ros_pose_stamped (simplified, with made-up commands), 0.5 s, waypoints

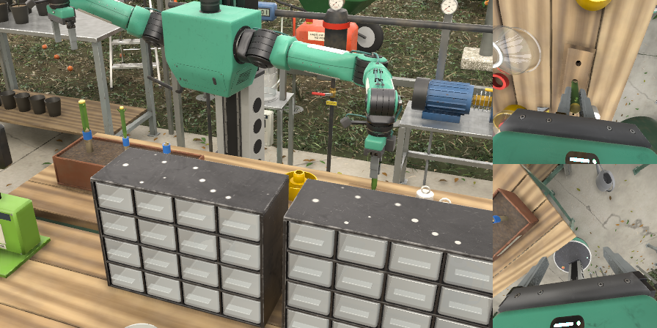R 507 -273 358, -1 0 -100, -26 -96 1, 110. L 404 820 124, 0 0 -100, -99 -14 0, 16. Base. Camera 1763 1314 909, -73 -50 -47, -55 83 -2
right_pose: {position: {x: 0.5067, y: -0.2728, z: 0.3582}, orientation: {x: 0.991, y: -0.132, z: -0.004, w: 0.003}}
right_gripper: {position: 0.1100}
left_pose: {position: {x: 0.4041, y: 0.8196, z: 0.1244}, orientation: {x: -0.754, y: 0.656, z: 0.000, w: 0.000}}
left_gripper: {position: 0.0155}
base: {forward: 0.0000, left: 0.0000, turn_left: 0.000}

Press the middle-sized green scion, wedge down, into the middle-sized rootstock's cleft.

right_pose: {position: {x: 0.5067, y: -0.2733, z: 0.3581}, orientation: {x: 0.991, y: -0.133, z: -0.004, w: 0.002}}
left_pose: {position: {x: 0.4316, y: 0.7511, z: 0.2126}, orientation: {x: -0.676, y: 0.737, z: -0.001, w: 0.001}}
left_gripper: {position: 0.0127}
base: {forward: -0.0001, left: 0.0001, turn_left: 0.000}
